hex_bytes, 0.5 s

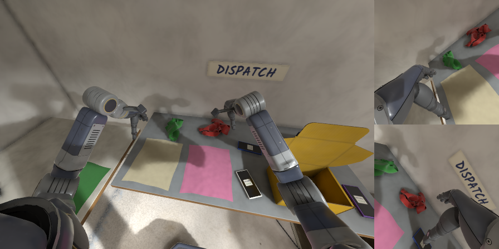R 207 415 505, 19 96 21, -10 -20 98, 96, tips 15 -12 123, 21 106 124, 4 106 125, -13 107 122, -28 104 102. L -210 416 439, 0 100 0, -17 0 -98, 96, tips 15 12 123, 21 -106 124, 4 -106 125, -13 -107 122, -28 -104 102. Base. Head 10 42. Camera 683, 0 67 74, 100 0 0

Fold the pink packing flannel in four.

8DC5F2BC8A0B9F78C90008008008008008008008008008008008008008008008008047FF7FF800800800000800800800800800800800800800800800800800800800800800800800800
